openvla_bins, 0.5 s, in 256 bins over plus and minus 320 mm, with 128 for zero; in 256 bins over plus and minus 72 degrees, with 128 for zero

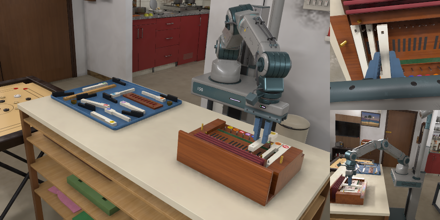R 287 83 922, -4 92 39, -73 -29 62, 16. Base. Camera 551, 4 -92 -39

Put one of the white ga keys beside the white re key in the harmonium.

128 130 129 129 128 127 1 128 128 128
